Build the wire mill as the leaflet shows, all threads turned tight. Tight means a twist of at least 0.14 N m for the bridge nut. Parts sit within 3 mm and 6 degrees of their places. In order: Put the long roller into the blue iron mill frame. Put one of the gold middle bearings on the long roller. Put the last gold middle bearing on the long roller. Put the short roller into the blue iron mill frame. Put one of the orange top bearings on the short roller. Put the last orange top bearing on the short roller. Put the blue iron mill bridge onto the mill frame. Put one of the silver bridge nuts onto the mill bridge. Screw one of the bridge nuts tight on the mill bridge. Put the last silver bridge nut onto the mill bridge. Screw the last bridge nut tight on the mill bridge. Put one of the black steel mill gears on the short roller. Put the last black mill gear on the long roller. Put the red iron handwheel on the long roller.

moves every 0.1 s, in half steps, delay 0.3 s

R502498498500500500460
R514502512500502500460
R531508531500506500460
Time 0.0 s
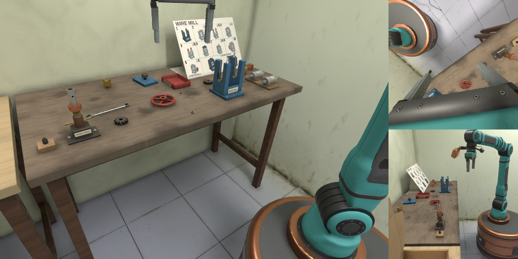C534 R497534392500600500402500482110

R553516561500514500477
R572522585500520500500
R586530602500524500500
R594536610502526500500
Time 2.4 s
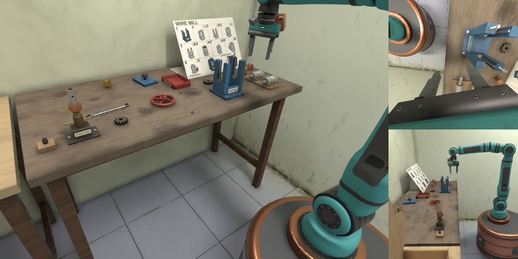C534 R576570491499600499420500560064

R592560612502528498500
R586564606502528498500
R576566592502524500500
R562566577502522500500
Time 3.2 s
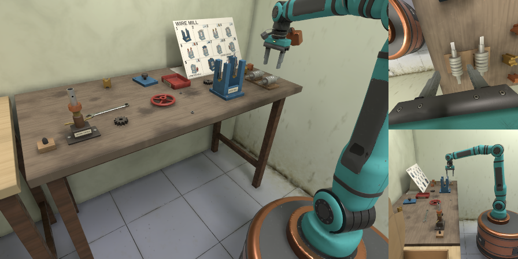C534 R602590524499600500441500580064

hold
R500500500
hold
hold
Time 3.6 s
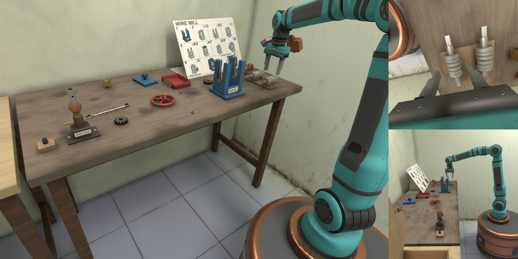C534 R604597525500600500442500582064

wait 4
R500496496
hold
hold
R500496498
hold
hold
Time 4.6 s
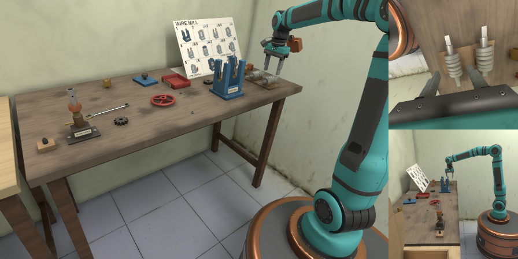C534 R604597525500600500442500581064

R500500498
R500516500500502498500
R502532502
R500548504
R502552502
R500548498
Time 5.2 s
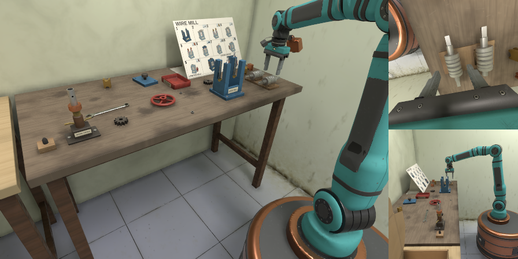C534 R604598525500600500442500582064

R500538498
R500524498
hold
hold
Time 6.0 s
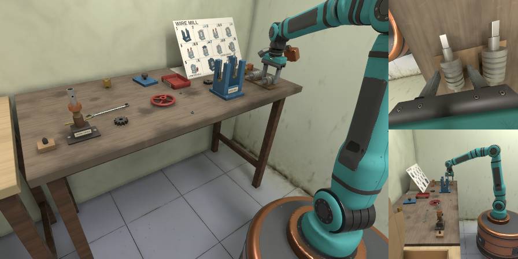C534 R604608526501600500443500582064

R500498498500500500490
R500498498500500500490
R500498498500500500490
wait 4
R500472498
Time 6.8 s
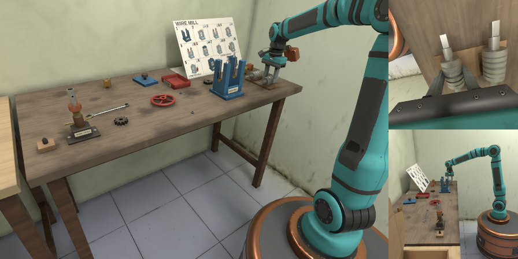C534 R604608526501600500443500582043

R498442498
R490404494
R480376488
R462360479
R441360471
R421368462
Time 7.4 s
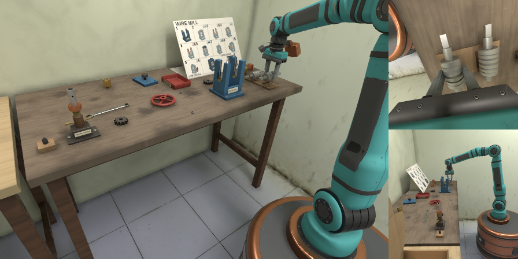C534 R602598525501600500443501582043

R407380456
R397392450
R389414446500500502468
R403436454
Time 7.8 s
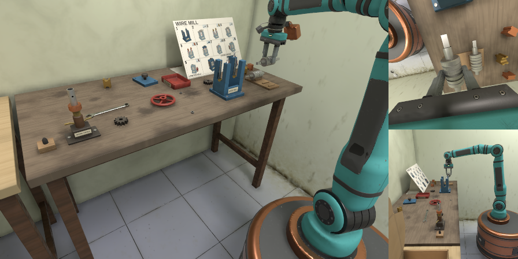C534 R592576520501600500443500582033

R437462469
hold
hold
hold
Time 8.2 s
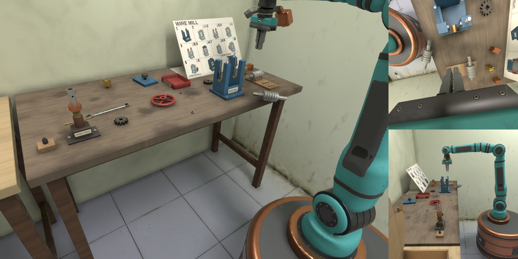C534 R576565513501600501443500582000

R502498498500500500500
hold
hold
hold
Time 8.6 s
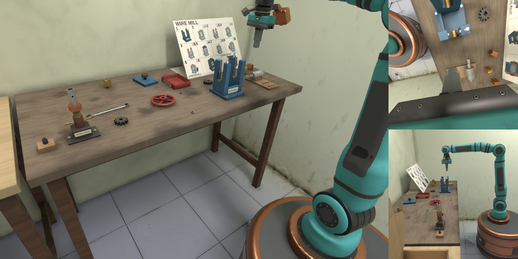C534 R575564513500600500443500582000

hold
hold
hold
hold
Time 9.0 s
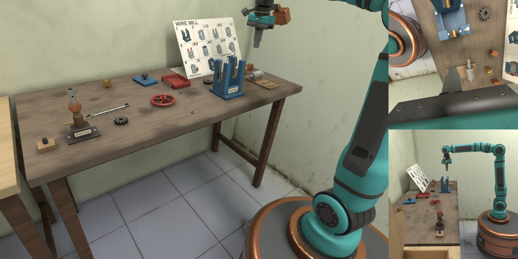C534 R575564513501600500443500582000

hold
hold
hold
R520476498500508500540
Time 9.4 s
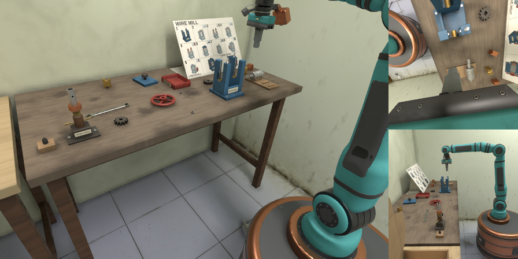C534 R575564513501600500443500582000

R542456499500516500540
R572428498500526500540
R592414500500534500536
R608402500500540500500
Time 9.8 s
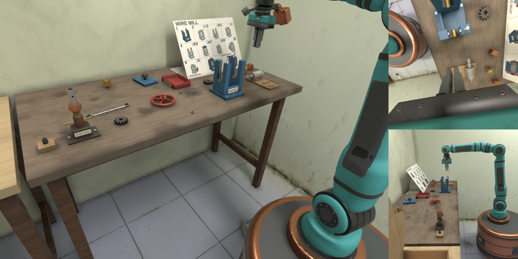C534 R577562513501600500446500584028

R616396500500542500500
R622396499500544500500
R624398497500544500500
R624410499500542500500
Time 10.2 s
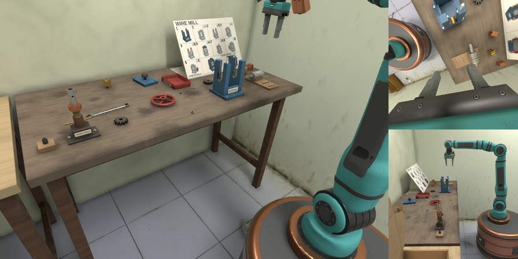C534 R593547513500600500464500593064

R618430500500540500500
R598470500500534498500
R574508498500528498500
R544522497500518498500
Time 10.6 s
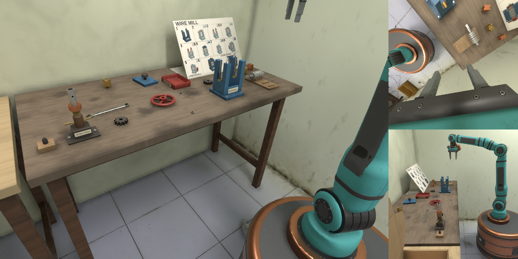C534 R613533513500600500487500599064

hold
hold
hold
hold
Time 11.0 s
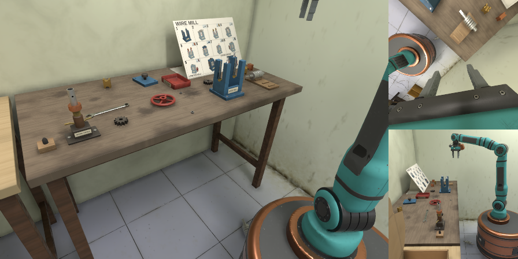C534 R622534513500600500500500600064

hold
B499503500
B498508500
B497515500
B495522500
B494529500
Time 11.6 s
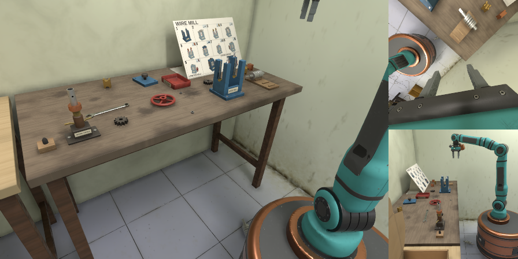C534 R622534513500600500500500600064

B492535500
R498498498 B491540501
B490545501
B489550501
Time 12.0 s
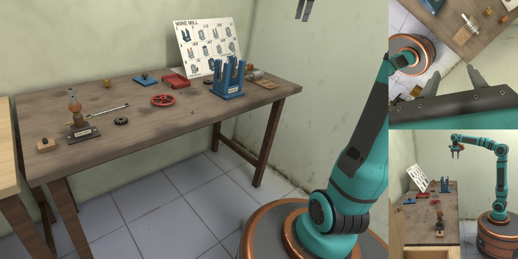C534 R613534509500600500500500600064

B488555500
B487559501
B486563501
B486567501
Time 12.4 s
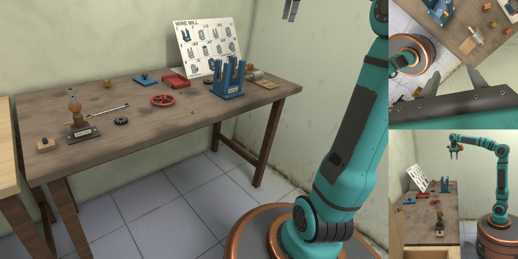C534 R594534502500600500500500600064

B485570500
B484572501
B483574501
B482577500
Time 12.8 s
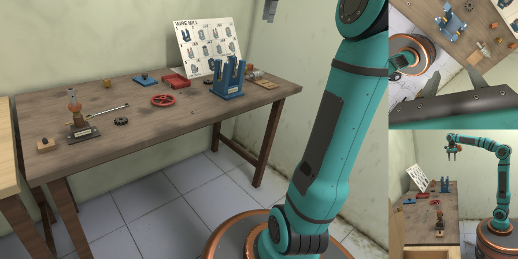C534 R569534491500600500499500600064

B480581497
B481579500
B485574501
B486572502
